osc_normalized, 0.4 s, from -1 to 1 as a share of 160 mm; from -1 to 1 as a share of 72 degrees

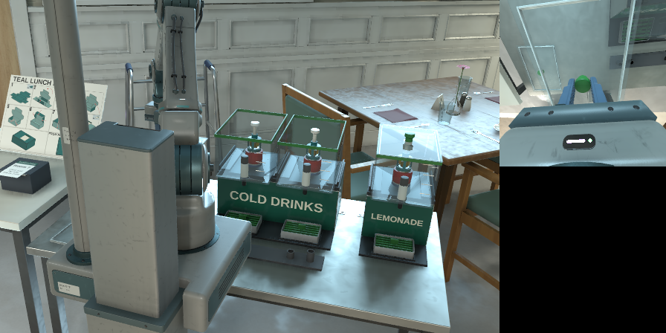R 491 248 1003, 0 1 -100, 4 -100 -1, 29. Base. Camera -857 -427 1620, 87 26 -42, 30 -95 3

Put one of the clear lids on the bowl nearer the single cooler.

[0.229, -0.271, 0.437, 0.000, 0.000, 0.000, 0.66, 0.000, 0.000, 0.000]
